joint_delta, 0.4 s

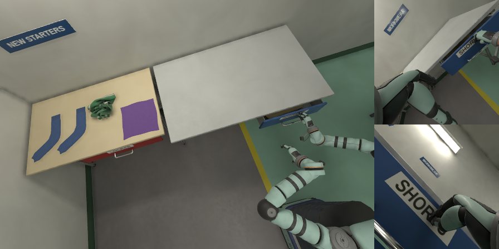R joints 94 29 -93 60 -7 -68 143, 812 -51 735, 83 3 -56, 56 2 83, 0, tips 12 40 102, 18 38 104, 5 41 104. L joints 103 80 -63 127 96 -104 114, 563 202 883, 7 1 -100, -99 -14 -7, 81, tips 12 10 103, 18 -88 105, 3 -90 105. Torso joints 78. Base. Camera 456 680 1986, 39 3 -92, -25 -96 -14

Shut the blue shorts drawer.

R514452477382473571525500t505523487i497484491m499494496 L501500501500502500499500t500500500i500498500m500500500 B500500500
